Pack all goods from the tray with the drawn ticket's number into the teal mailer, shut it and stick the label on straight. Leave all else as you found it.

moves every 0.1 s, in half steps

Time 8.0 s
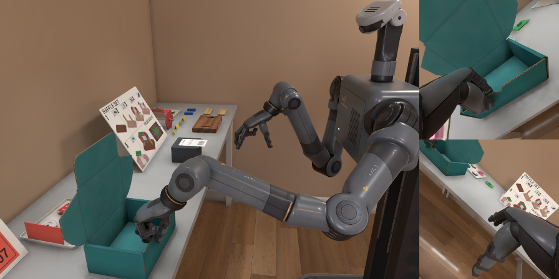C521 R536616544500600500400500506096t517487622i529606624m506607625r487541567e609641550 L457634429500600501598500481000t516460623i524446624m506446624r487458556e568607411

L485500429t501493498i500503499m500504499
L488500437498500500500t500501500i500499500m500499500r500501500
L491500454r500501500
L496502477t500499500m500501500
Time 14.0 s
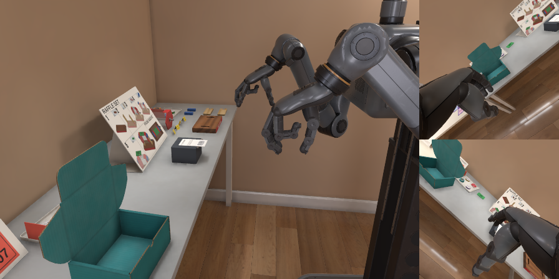C521 R536576544500600500400500506096t517487622i529606623m506607625r487541567e609600550 L534561406500600501597500477033t516478624i526428624m506428625r487460566e624572393

B501500501
B507500505
B517500511
B528500519
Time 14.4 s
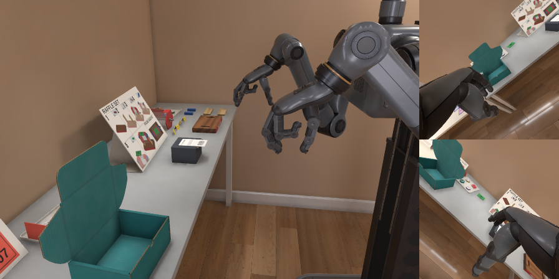C521 R533575543499600500400499505096t517487622i529606624m506607625r487541567e605600550 L534560405499600501598501478033t516478624i526428624m506428625r487460566e622572393

B538501526
L492504499 B546501532
B553502535
R500498498 L500500498500498500500 B560502539
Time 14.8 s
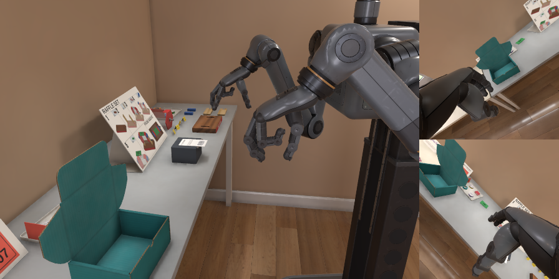C521 R510575533500600500400500496096t517487622i529606623m506607625r487541567e582600547 L523561396500600501599500487033t516478624i526428624m506428625r487460566e613572392

B564503542
B567503543
R496502497 B567503542
B566503541
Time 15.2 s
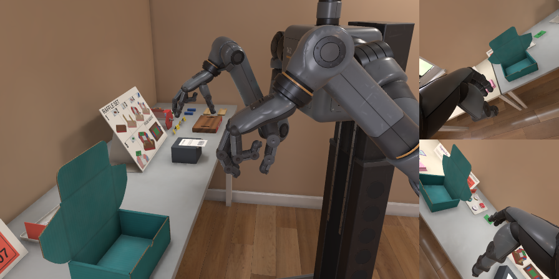C521 R479576516500600500401500483096t517487622i529606623m506607625r487541567e549599539 L509561381500600500600500501033t516478624i526428624m506428625r487460566e600572390

B564502541
B559502538
B553502534
B545502530
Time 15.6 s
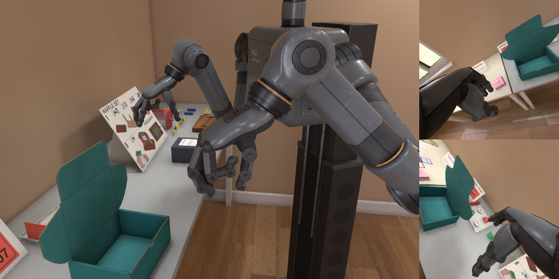C521 R452576496500600500404500471096t517487622i529606623m506607625r487541567e519599528 L499561366500600501599500513033t516478624i526428624m506428625r487460566e588572386

B536501522
B526501515
R505496505 L503496505 B516501510
R503498505 B506500504
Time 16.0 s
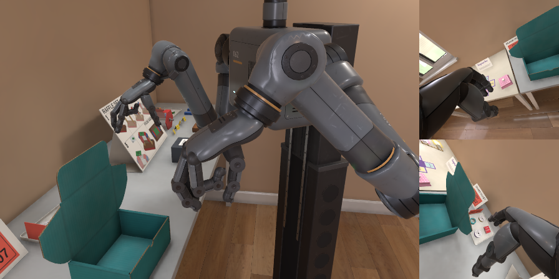C521 R441576486500600501406500466096t517487622i529606623m506607625r487541567e506599522 L494561359500600501598500518033t516478624i526428624m506428625r487460566e583572383

hold
hold
hold
hold
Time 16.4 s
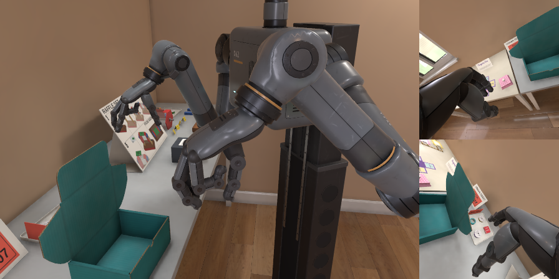C521 R442575487500600500406500466096t517487622i529606623m506607625r487541567e506599522 L495560360499600500598500518033t516478624i526428624m506428625r487460566e582572383

B500500500
B499500497
B496500490
B491500479
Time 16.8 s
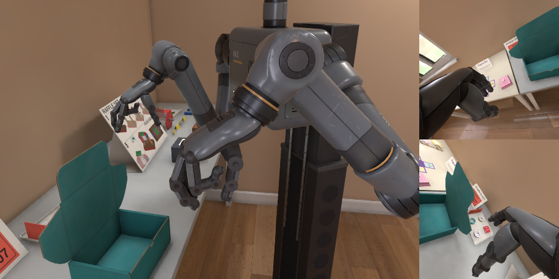C521 R442576488500600500406500467096t517487622i529606623m506607625r487541567e507599522 L493561360500600501599500517033t516478624i526428624m506428625r487460566e582572383

B487500467
R501498504 L499498504 B483501457
B479501449
B476501443
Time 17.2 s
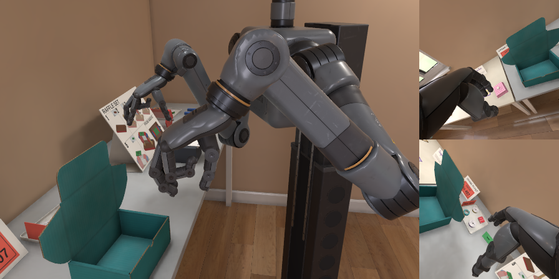C521 R449576504500600500402500479096t517487622i529606623m506607625r487541567e518599530 L484561371500600501600500505033t516478624i526428624m506428625r487460566e574572382

B474501437
R504500501 B472502430
B469502425
L500500502 B468502422
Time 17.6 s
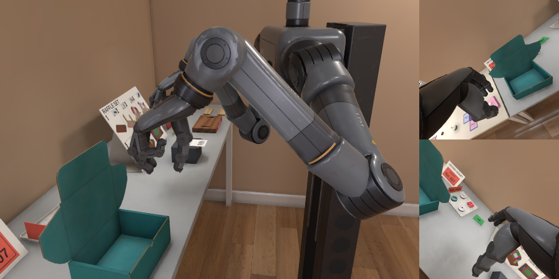C521 R465576528500600500400500500096t517487622i529606623m506607625r487541567e538600539 L472561390500600501599500484033t516478624i526428624m506428625r487460566e563572382

B467502421
B467503419
B468503421
R500500500 B469503424
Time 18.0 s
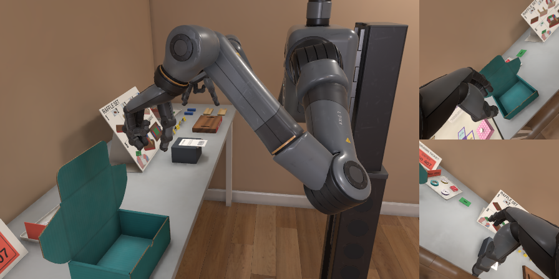C521 R491576551500600500403500524096t517487622i529606623m506607625r487541567e564600544 L463561416500600501592500460033t516478624i526428624m506428625r487460566e549572386

B471502431
B473502436
B475502441
B478502447
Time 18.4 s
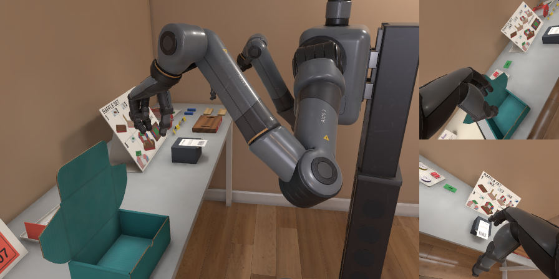C521 R515576565500600500410500543096t517487622i529606623m506607625r487541567e586600543 L462561438500600501582500443033t516478624i526428624m506428625r487460566e540572391

R498500500 B482501456
L500500498 B486501467
R496500499 B490501476
B494501484
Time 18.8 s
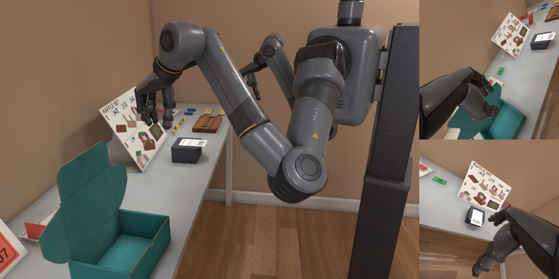C521 R530575570500600500415500553096t517487622i529606623m506607625r487541567e597600541 L463561449500600501575500434033t516478624i526428624m506428625r487460566e535572395

R496500497 L498500498
hold
hold
hold
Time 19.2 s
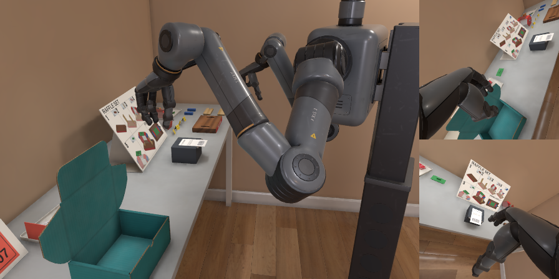C521 R530576570500600500416500553096t517487622i529606623m506607625r487541567e598599541 L462561450500600501575500433033t516478624i526428624m506428625r487460566e535572395

hold
R498500512502506500500t500501500i500499500m500499500e503502519 L499512492500498500500 B500500500
R493502529502512502500t500504501m500498500e506502541 L497528483500494500500
R490504553504522503500t500515504i499492503m500491501r500500498e507502560 L494550473500488500500
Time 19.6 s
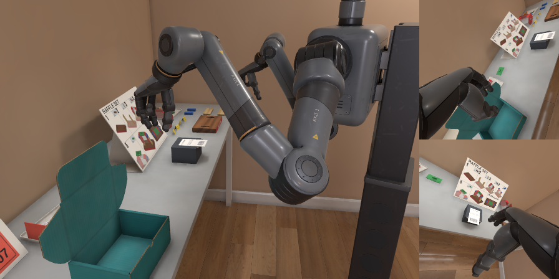C521 R529576573499600501418499557096t517488622i529605624m506606625r487541567e598600545 L462564448500600501576500435033t516478624i526428624m506428625r487460566e537573395

R485506570506530503500t500506502i499494501m500496500r500499500e501498555 L492568462500486500500
R481506582507536505500m500496500e494496540 L491580454500484500500
R480506586507538505500t500502500i500498500r500499500e490494527 L489584452500482500500
R480506586507538505500t500514502i500493501m500493500r500500498e491492541 L488584449500480502500
